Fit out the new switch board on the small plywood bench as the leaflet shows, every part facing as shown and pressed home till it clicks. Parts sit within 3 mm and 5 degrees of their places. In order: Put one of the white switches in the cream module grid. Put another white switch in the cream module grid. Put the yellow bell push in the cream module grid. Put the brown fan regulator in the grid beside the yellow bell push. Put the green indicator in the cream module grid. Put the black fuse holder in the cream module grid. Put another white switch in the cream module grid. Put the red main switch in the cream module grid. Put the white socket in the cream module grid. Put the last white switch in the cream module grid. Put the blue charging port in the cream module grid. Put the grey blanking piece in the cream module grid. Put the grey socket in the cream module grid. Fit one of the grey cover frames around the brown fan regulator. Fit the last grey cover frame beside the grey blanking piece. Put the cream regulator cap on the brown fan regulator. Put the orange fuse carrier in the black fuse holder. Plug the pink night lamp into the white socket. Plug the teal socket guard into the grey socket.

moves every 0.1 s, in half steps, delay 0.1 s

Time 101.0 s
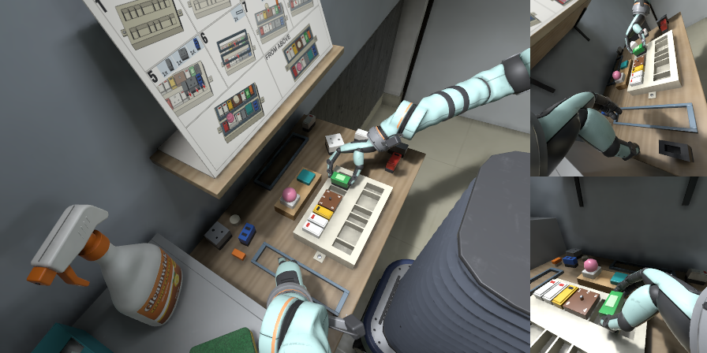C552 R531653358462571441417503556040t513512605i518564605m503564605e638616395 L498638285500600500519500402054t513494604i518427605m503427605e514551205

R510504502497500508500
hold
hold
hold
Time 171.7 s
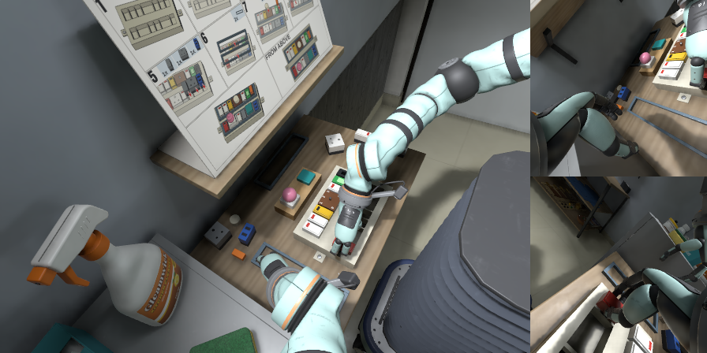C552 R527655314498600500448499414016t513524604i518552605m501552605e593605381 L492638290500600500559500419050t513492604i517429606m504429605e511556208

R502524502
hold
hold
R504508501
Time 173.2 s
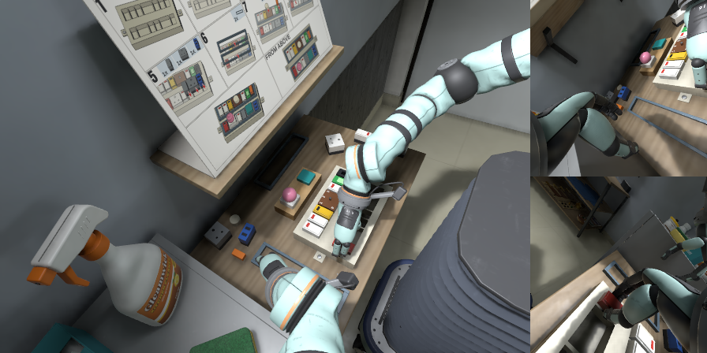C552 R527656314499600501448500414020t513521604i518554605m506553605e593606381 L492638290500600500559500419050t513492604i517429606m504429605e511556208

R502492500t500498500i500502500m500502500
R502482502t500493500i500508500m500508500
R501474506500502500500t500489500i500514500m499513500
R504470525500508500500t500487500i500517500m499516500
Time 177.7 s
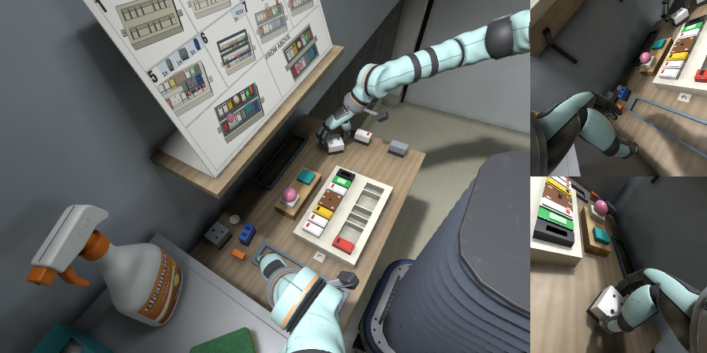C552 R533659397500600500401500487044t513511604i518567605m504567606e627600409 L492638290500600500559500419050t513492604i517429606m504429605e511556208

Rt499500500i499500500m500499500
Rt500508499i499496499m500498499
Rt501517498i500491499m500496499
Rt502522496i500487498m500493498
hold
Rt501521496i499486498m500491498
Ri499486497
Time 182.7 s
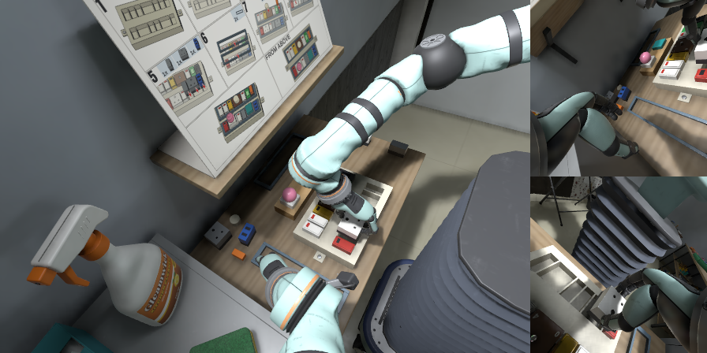C552 R532645322497599511583509445040t513513604i517565605m503565605e571583367 L492638290500600500559500419050t513492604i517429606m504429605e511556208

R506508501e496492497
R504508503e497496495
R504508503e497498493
R504506501e497496493
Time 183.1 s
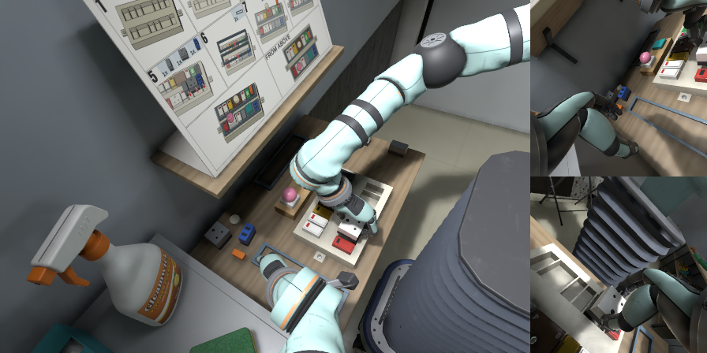C552 R532647323497599511583509445040t513513604i517565605m503565605e570582366 L492638290500600500559500419050t513492604i517429606m504429605e511556208

R504506501502500500500t501521495i501486497e497498493
R504508501e497498491
R502508500e497500491
R502506500
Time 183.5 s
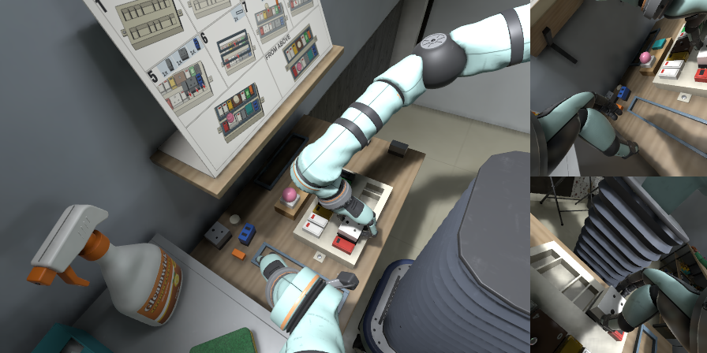C552 R533649323497599512583509445040t513513604i518564605m503565605e570581366 L492638290500600500559500419050t513492604i517429606m504429605e511556208

R505504497
R505500493498500502500
R505500495494500499500
R502502502486500498500
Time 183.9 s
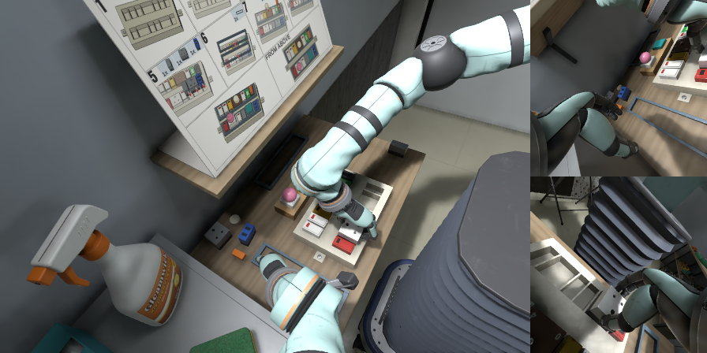C552 R533651322497599511583509445040t513512604i519564605m503565605e570582365 L492638290500600500559500419050t513492604i517429606m504429605e511556208

R501504506482502497500
R503506509486502498500
R503506509492500499500
hold
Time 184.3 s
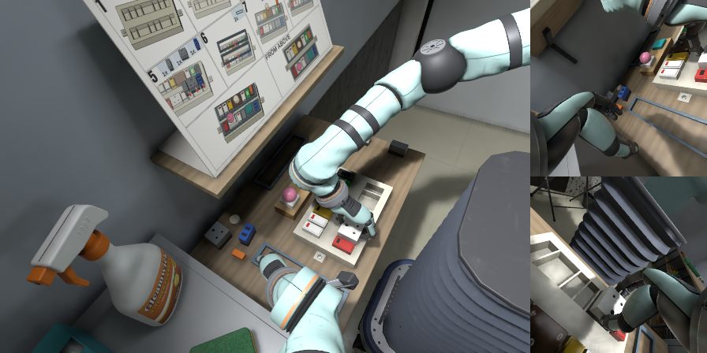C552 R532652323499600501583502444040t513512604i519564605m503564605e571585366 L492638290500600500559500419050t513492604i517429606m504429605e511556208

R504498503498500500500
hold
R502498500
hold
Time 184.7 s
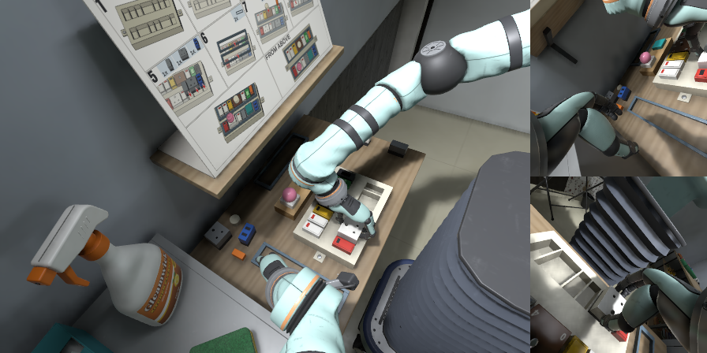C552 R532653323500600499583500444040t513512604i519564605m503565605e572585366 L492638290500600500559500419050t513492604i517429606m504429605e511556208

hold
R504500501t502529493i499483497m500490498
R502504500t504542484i498474492m501485496
R502508500t504543482i498473491m501485495
R504510501t504544482i499471490m501483495
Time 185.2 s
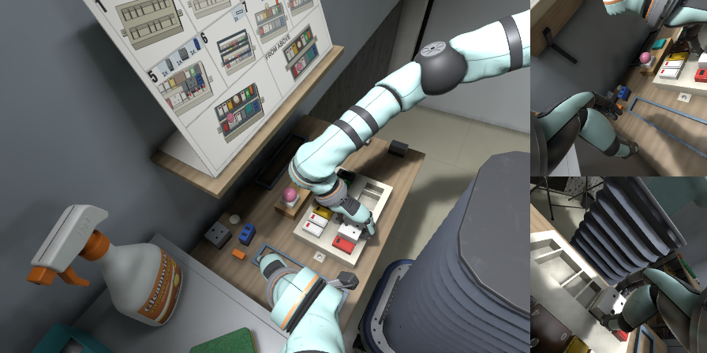C552 R532653323500600499583500444039t513513604i518564605m503565605e572585365 L492638290500600500559500419050t513492604i517429606m504429605e511556208

R504510501m500483495
R502510500
R502510500
R504514499
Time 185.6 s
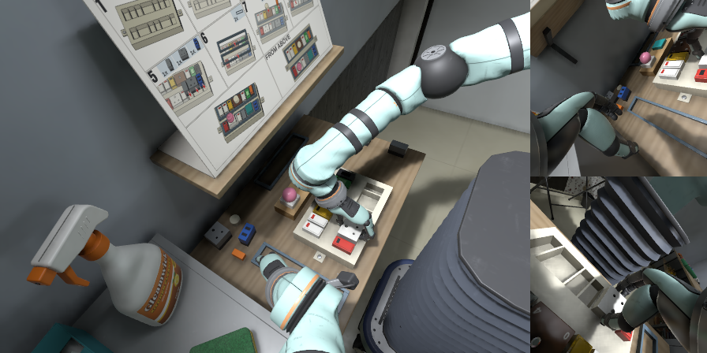C552 R532655323500600499583500444038t513513604i518564605m503565605e572586364 L492638290500600500559500419050t513492604i517429606m504429605e511556208

R502518498
R502520500
R504522501
hold
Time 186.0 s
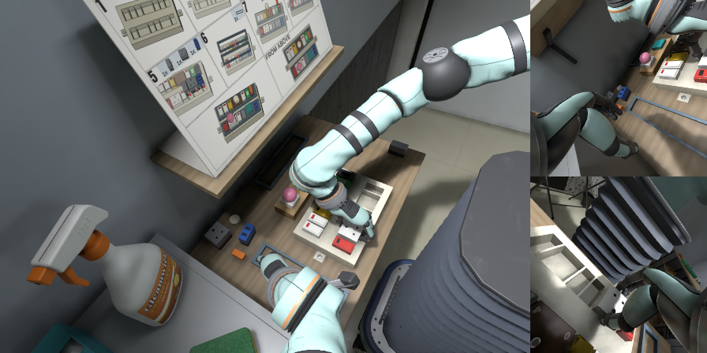C552 R532656323499600499583500444038t513513604i519564605m503564605e572587363 L492638290500600500559500419050t513492604i517429606m504429605e511556208

R502516500
R502510500
R502504502
R502500500
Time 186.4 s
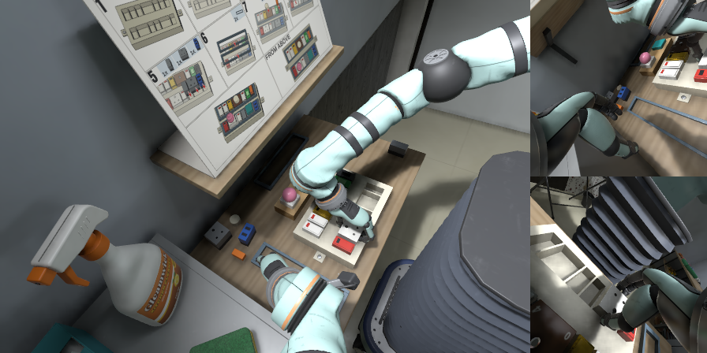C552 R532657323499600499583500444038t513513604i519564605m503564605e572587363 L492638290500600500559500419050t513492604i517429606m504429605e511556208

R504498501
hold
hold
R504496501
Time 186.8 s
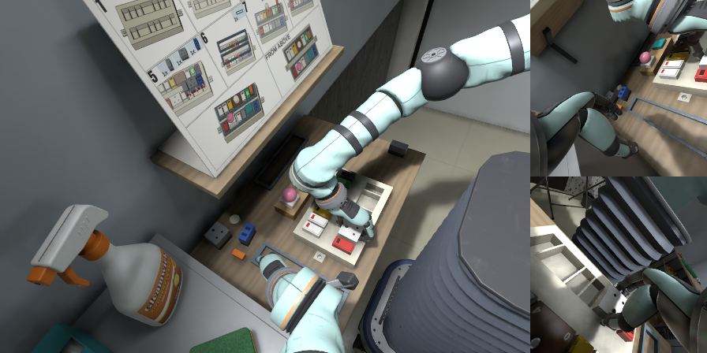C552 R532656323500600499583500444038t513513604i519564605m503564605e572587364 L492638290500600500559500419050t513492604i517429606m504429605e511556208

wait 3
Rt505543482i498472491m501484495
Rt502522495i499486497m500492498
Rt500499500i501500500m499500500
Ri501501500m500501500
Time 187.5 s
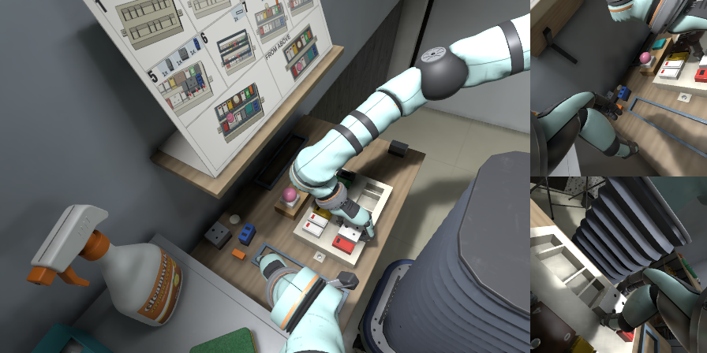C552 R533656323500600499583500444039t512513604i517564605m503564605e572587364 L492638290500600500559500419050t513492604i517429606m504429605e511556208

R502498500t500499500i501501500m500502500
Rt500499500i500502500m500502500
Rt500498500i500503500m500503500
Rt500494500i500508500m500506500
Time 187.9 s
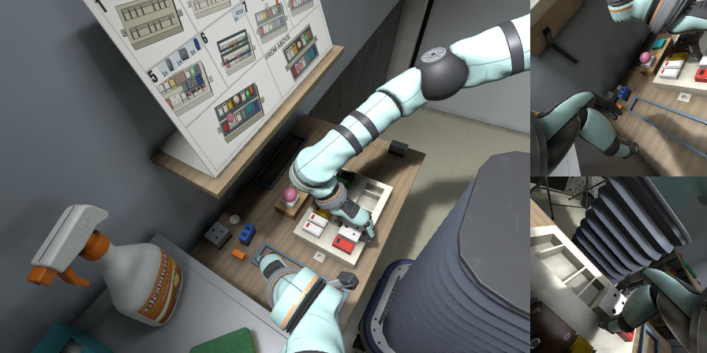C552 R533656323500600499583500444045t512510604i519567605m503567605e572587364 L492638290500600500559500419050t513492604i517429606m504429605e511556208

Rt500496500i500506500m501504500
Rt500499500i499502500m501501500
Ri499498500
R504492501t500502500
R504486501
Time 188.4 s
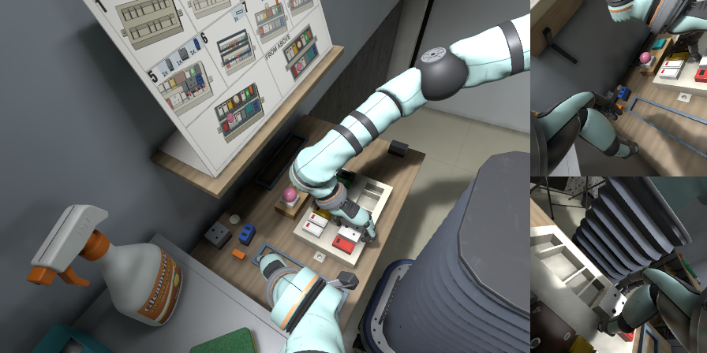C552 R533656323500600499583500444053t512506605i518572605m504571605e572587364 L492638290500600500558500419050t513492604i517429606m504429605e511556208

R502482500
R500478500
R500478498
R500482498502500498500
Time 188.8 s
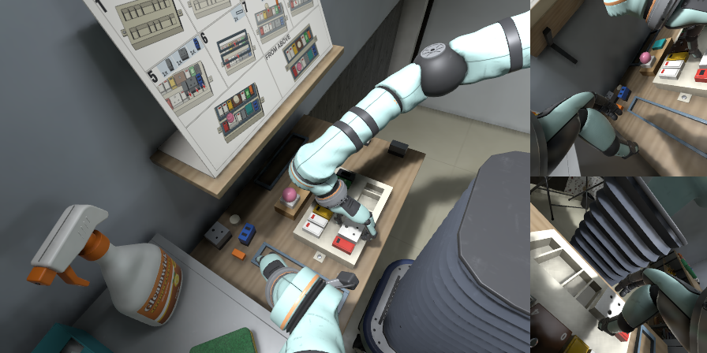C552 R532653323499600499583500444051t512507605i518571605m504571606e572586366 L492638290500600500559500419050t513492604i517429606m504429605e511556208

R502488500
R502494500
R502496500
hold
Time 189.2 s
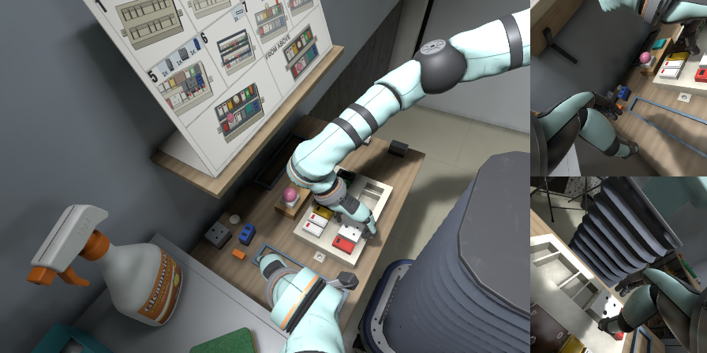C552 R532651323500600500583500444051t512507605i518571605m504571606e571584365 L492638290500600500559500419050t513492604i517429606m504429605e511556208

Ri500499500m500499500
R504498501t500506500i500493500m500494500
Rt500511500i500488500m500488500
R504500501t500512500i500488500m500488500
Rt500510500i500495500m500494500
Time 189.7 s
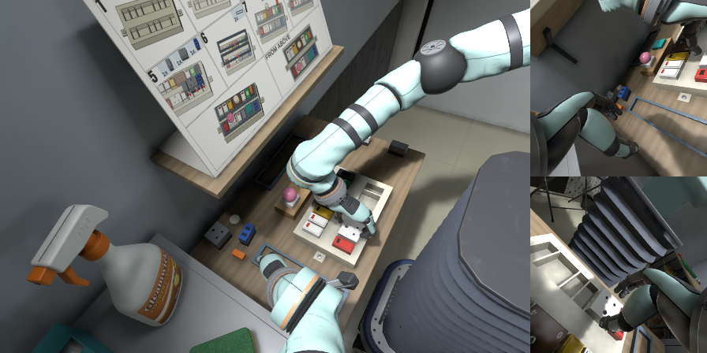C552 R532651323500600500583500444040t512512605i518564605m504565606e571584365 L492638290500600500559500419050t513492604i517429606m504429605e511556208

R502500500t500503500i500497500m500497500
Rt500499500i500499500
R504498501t501507498i500494499m500496499
R504500501t500502500i500499500m500499500
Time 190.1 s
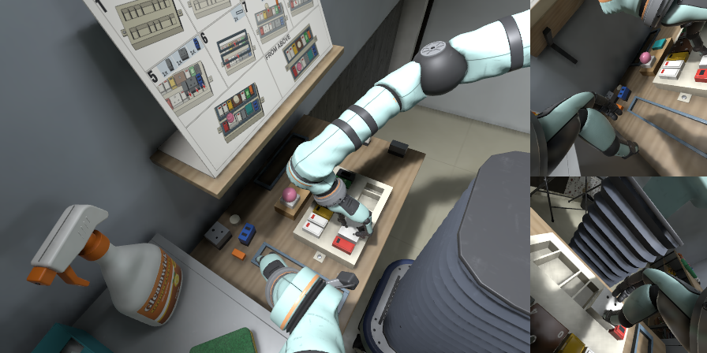C552 R532652323500600500583500444025t513520605i518558605m504558606e571585365 L492638290500600500559500419050t513492604i517429606m504429605e511556208

R504502501t501507499i500496499m500498499
R504506501t500499501i500502501m500501500
R504508501
R504510501500500502500t499497500
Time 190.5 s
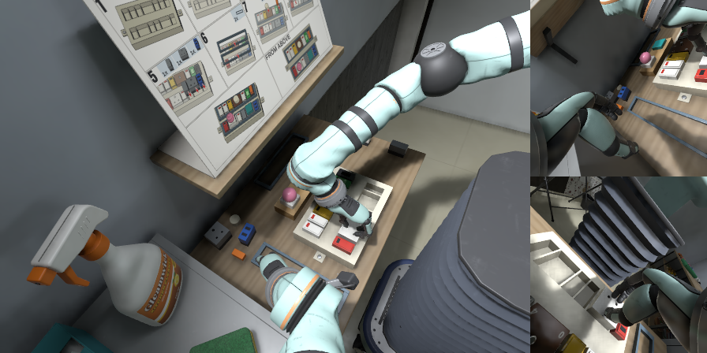C552 R532652323500600500583500444018t513525604i518554605m504555605e571585364 L492638290500600500559500419050t513492604i517429606m504429605e511556208

R504516501t499496501i500501500
R502520502
R502522502
R502520502t499496501
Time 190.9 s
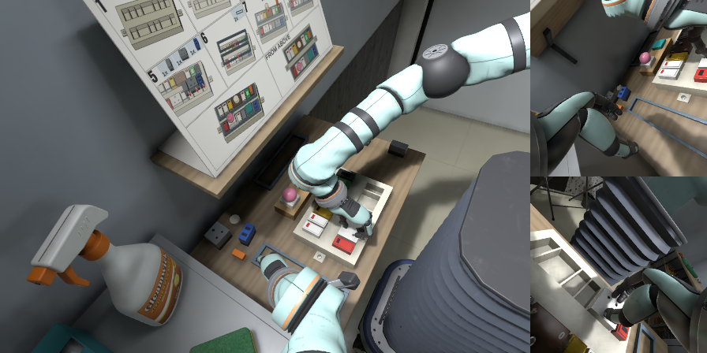C552 R532654322499600500583500444020t513523604i517555605m504556605e572586364 L492638290500600500559500419050t513492604i517429606m504429605e511556208

R504522503i500503501m499501501
hold
R502518502
R502514502t499496501m500502501
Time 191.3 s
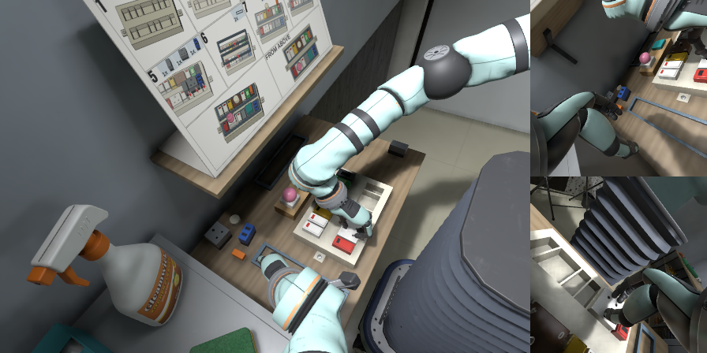C552 R532654322499600500583501444020t513523604i517555605m503555605e572586363 L492638290500600500559500419050t513492604i517429606m504429605e511556208

R502510502t498495501i501504501
R504504503i501505501m500502501
R504500503m500502501
R504494503t498494501
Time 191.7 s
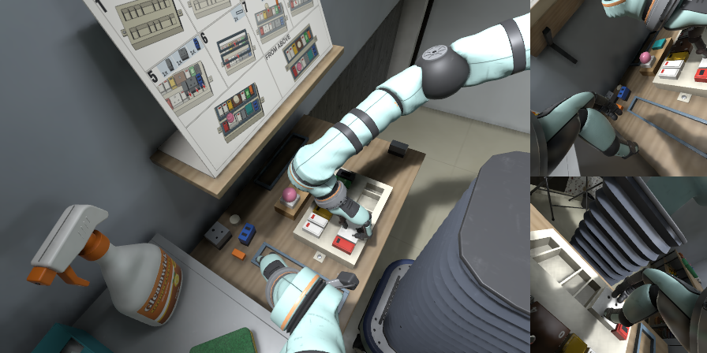C552 R532654322500600500583501444020t513523604i518555605m503556605e572586364 L492639290500600500559500419050t513492604i517429606m504429605e511556208

R504492503m500502501
Rt500499500i499500500
Rt501503499i499498499m500499499
hold
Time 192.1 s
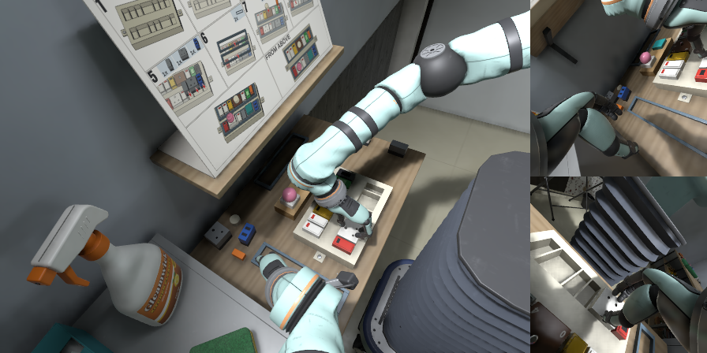C552 R532653323500600500583500444028t511518605i518559606m503558606e572586365 L492638290500600500558500419050t513492604i517429606m504429605e511556208

Ri500498500
R504494501500502500500t501496500i500504500m500505500
R505484507500508500500t500490500i500510500m500510500
R507478516500516502500t500486500i500515500m500515500
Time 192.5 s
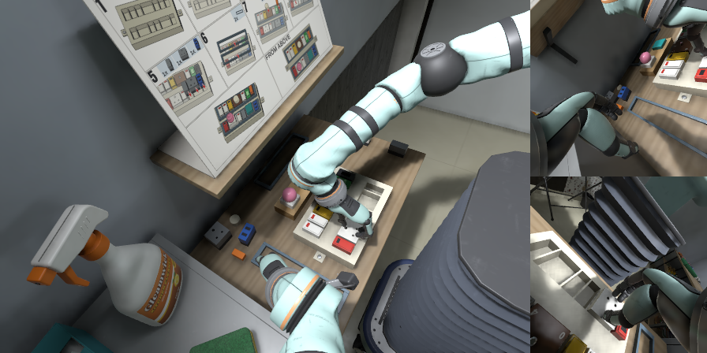C552 R532652323500600500582500443028t513519604i518559605m503560605e572586365 L492638290500600500559500419050t513492604i517429606m504429605e511556208

R512484526500528502500i500511500
R514494537498540500500t500493500
R516498547498552500500e537504580
R519498552498560500500
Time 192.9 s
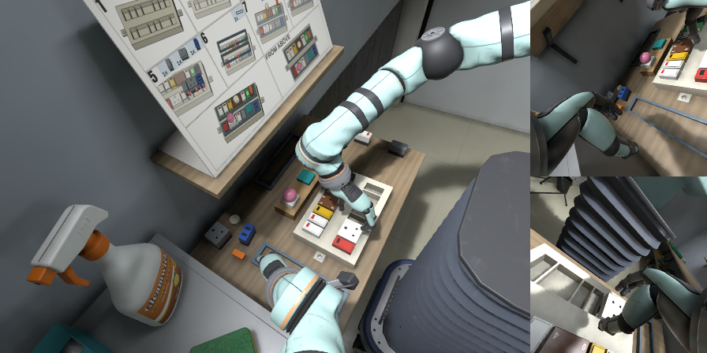C552 R534650329499600500565501424053t512507604i518572605m503572605e576586378 L492638290500600500558500419050t513492604i517429606m504429605e511556208

R519498554498562500500
R519498554498562500500
R519498554498562500500
R519498554498562498500
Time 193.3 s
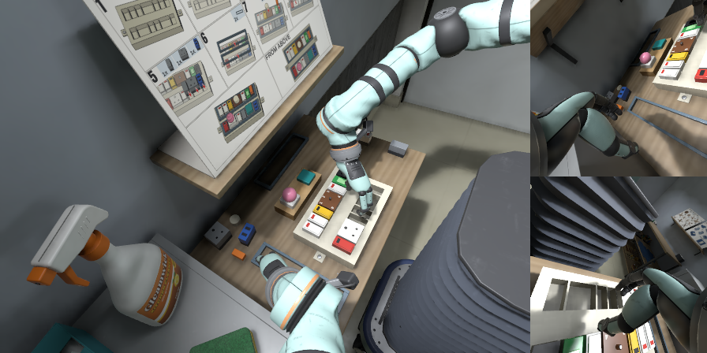C552 R537650341499600500523501403054t512506604i518572605m503573605e588586396 L492638290500600500558500419050t513492604i517429606m504429605e511556208

R517498554498562500500
R517498554500562500500
R519498554500562500500e563484546
R519498554500562500500
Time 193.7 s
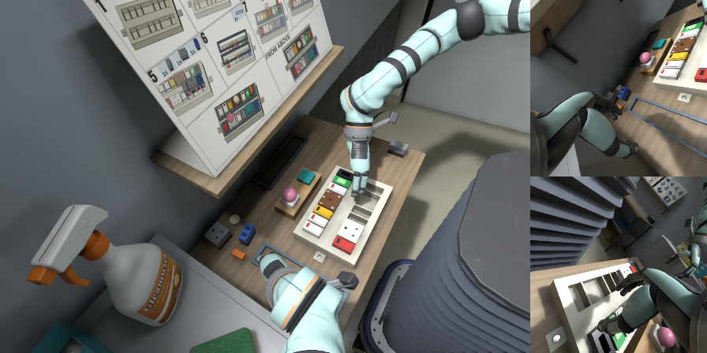C552 R541650353499600501475500403054t512506604i518572605m503573605e603586409 L492638290500600500559500419050t513492604i517429606m504429605e511556208

R519498554498562500500
R519498552498562500500
R519498552500560500500
R517498554500562500500
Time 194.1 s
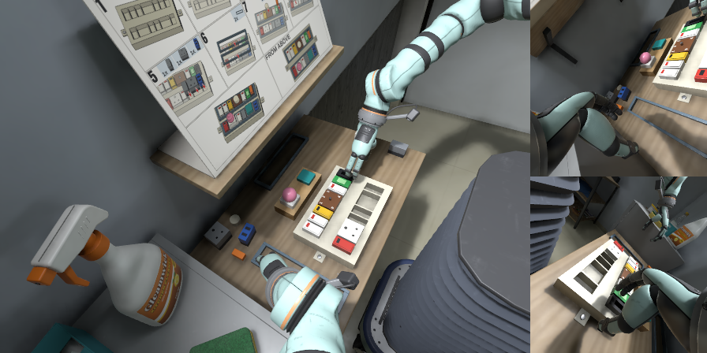C552 R544650365500600500434500425054t512506604i518572605m503573605e617582417 L492638290500600500559500419050t513492604i517429606m504429605e511556208

R517500554500562500500
R517498552500562500500
R519498552500562500500
R517498554502562500500
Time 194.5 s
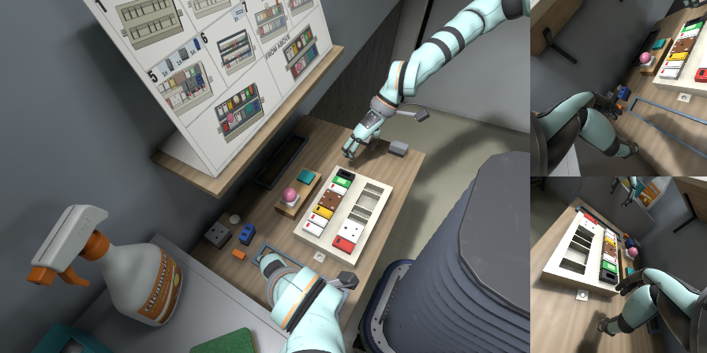C552 R548650377500600499407500464054t512506604i518572605m503573605e629583420 L492638290500600500559500419050t513492604i517429606m504429605e511556208

R517498554502564500500
R517498554500564500500
R517500554500562500500
R517500552502560500500
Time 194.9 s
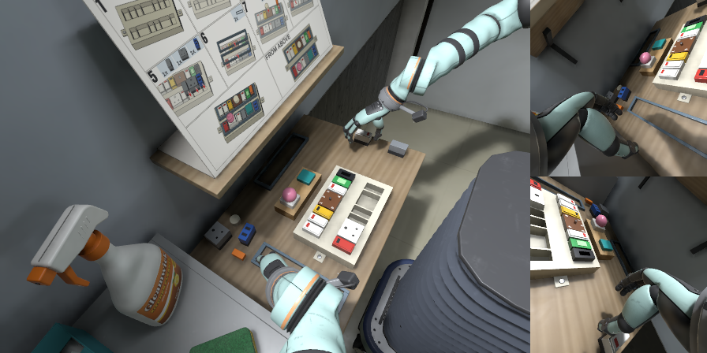C552 R551650389500600499401500511054t512506604i518572605m503573605e639588418 L492638290500600500559500419050t513492604i517429606m504429605e511556208

R516498547502556500500
R513500541502550500500
R509506530502538500500
R508512522502526498500
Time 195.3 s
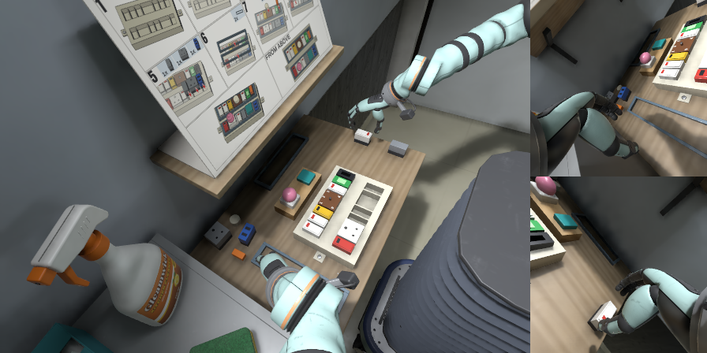C552 R554650399499600499413500549054t512506604i518572605m503573605e643593416 L492638290500600500559500419050t513492604i517429606m504429605e511556208

R506512511502514498500
R504510503500506500500
R502504500500502500500
hold
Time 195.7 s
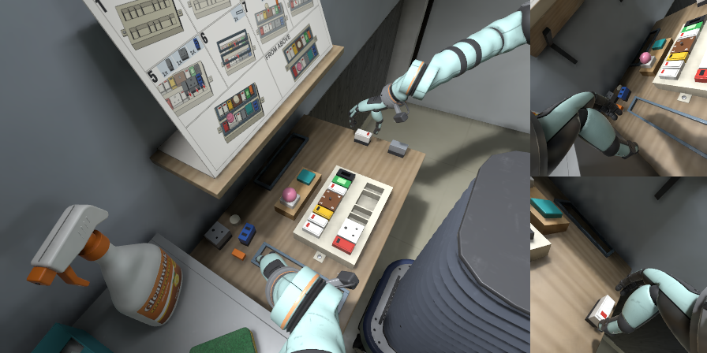C552 R555653401500600500418500557054t512506604i518572605m503573605e644596414 L492638290500600500559500419050t513492604i517429606m504429605e511556208

hold
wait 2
R500506500
R500516500
R502520498
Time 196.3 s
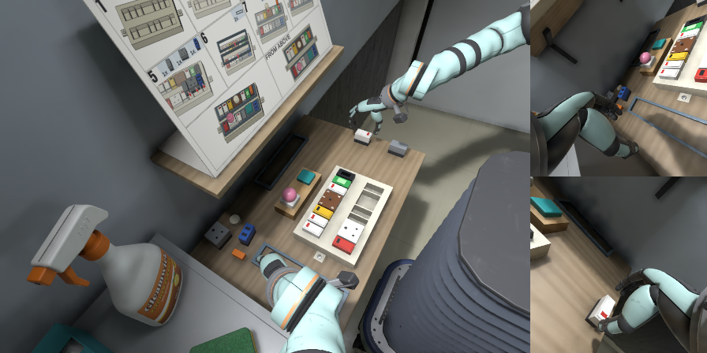C552 R555654402500600500418500557054t512506604i518572605m503573605e643596414 L492638290500600500559500419050t513492604i517429606m504429605e511556208

R502520498
R502516500500498500500
R502512500
hold
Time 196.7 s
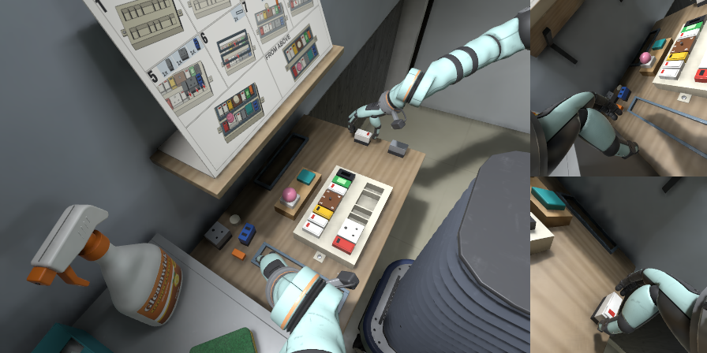C552 R554659402500600500417500556054t512506604i518572605m503573605e643598412 L492638290500600500559500419050t513492604i517429606m504429605e511556208

hold
hold
Rt500506500i500495500m500495500
hold
Ri500495500m500495500
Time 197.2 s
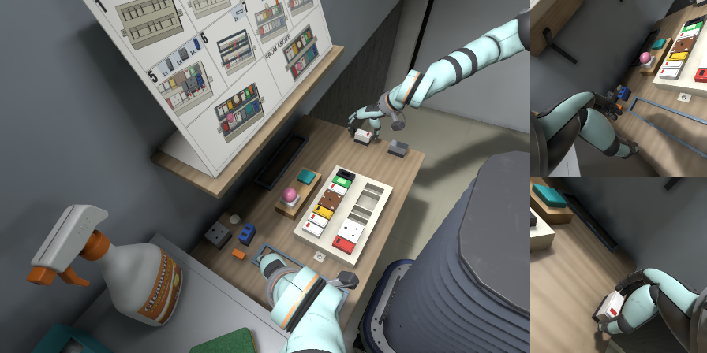C552 R554659401500600500417500556052t512507605i518571605m503572605e643599412 L492638290500600500559500419050t513492604i517429606m504429605e511556208

Rt500505500i500495500m500495500
Ri500495500m500495500
Rt500499500i501500500m500500501
Rt501508499i500496499m500499499
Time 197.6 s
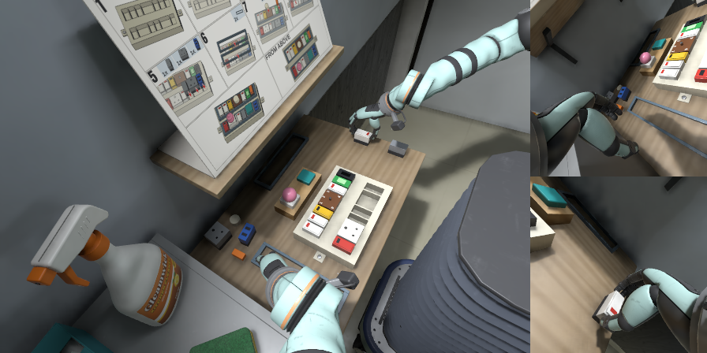C552 R554659402500600500417500556042t512511605i518566605m503566605e643599412 L492638290500600500559500419050t513492604i517429606m504429605e511556208

Rt501516498i500491499m500496499
Rt502522496i499487498m500493498
Rt501520496
Rt501521495i499485497m500491498
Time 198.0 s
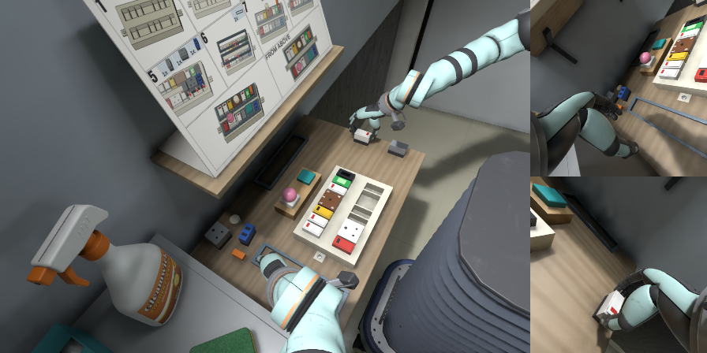C552 R554659402500600500417500556040t513513604i518566605m503566605e643599412 L492638290500600500559500419050t513492604i517429606m504429605e511556208

hold
hold
R502482500
R502464500
R502446498
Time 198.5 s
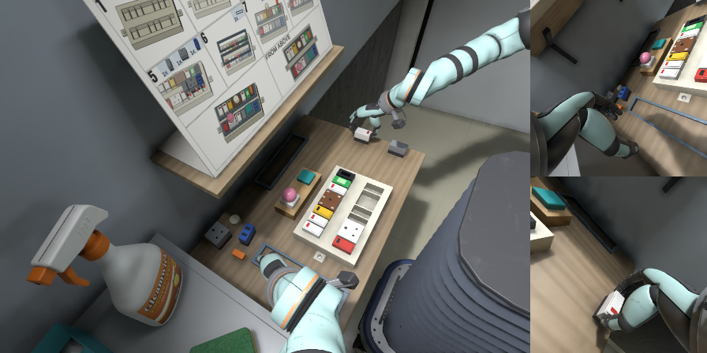C552 R554657402500600500417500556040t512513604i517565605m503565605e643598413 L492638290500600500559500419050t513492604i517429606m504429605e511556208

R499436492500494500500
R496446479500472500500
R492464462498452502500
R490480454498442502500
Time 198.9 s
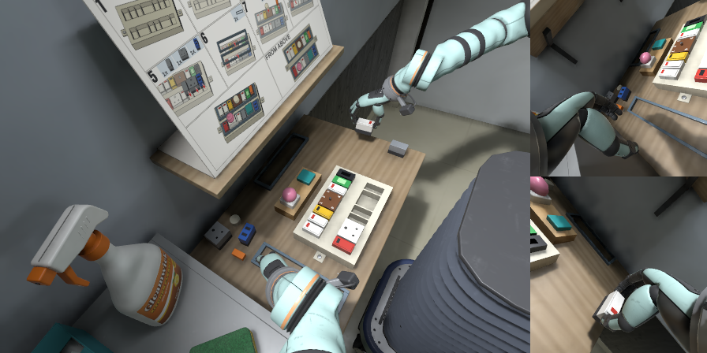C552 R554646398500600500410500544040t512513604i517565605m503565605e644593416 L492638290500600500559500419050t513492604i517429606m504429605e511556208

R490492452498438502500
R490496452498436502500
R490498452496438501500
R488498451496438499500
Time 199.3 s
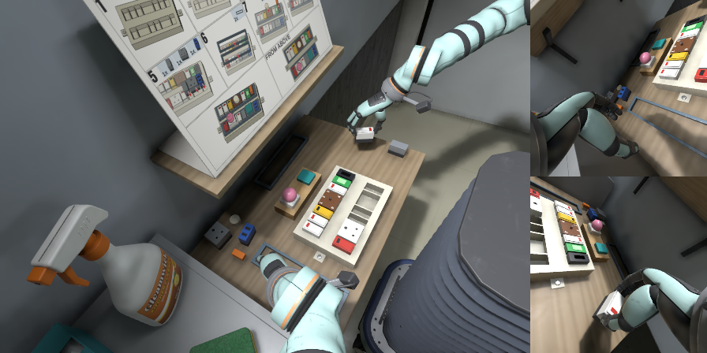C552 R551644388499600499400499499040t512513604i517565605m503565605e642587419 L492638290500600500559500419050t513492604i517429606m504429605e511556208

R488498451498436500500
R488498451498438500500
R490498452498438500500
R491496450500436500500
